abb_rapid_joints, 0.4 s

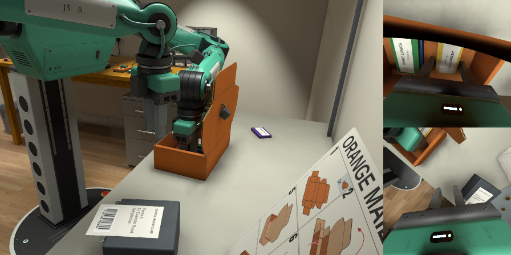R joints 102 34 -106 92 100 -81 -18, 627 -163 972, -2 0 -100, 96 -27 -2, 30. L joints 71 17 -86 86 72 -87 83, 591 9 816, 0 -1 -100, 24 -97 1, 65. Torso joints 615. Base. Camera 1009 -572 1213, -53 75 -39, 81 59 3
T_ROB_R: MoveAbsJ [101.9,33.9,-105.8,92.4,100.3,-80.9,-17.8], vmax, fine, tool0;
T_ROB_R: g_MoveTo 30.4;
T_ROB_L: MoveAbsJ [71.3,17.2,-86.2,86.5,72.4,-86.6,82.9], vmax, fine, tool0;
T_ROB_L: g_MoveTo 64.9;
Set_torso [615.2];
Set_base [0.0,0.0,0.0];

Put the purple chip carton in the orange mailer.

T_ROB_R: MoveAbsJ [101.9,33.9,-105.8,92.5,100.4,-80.9,-17.8], vmax, fine, tool0;
T_ROB_L: MoveAbsJ [76.2,18.0,-83.2,89.7,77.1,-91.9,83.9], vmax, fine, tool0;
Set_torso [614.3];
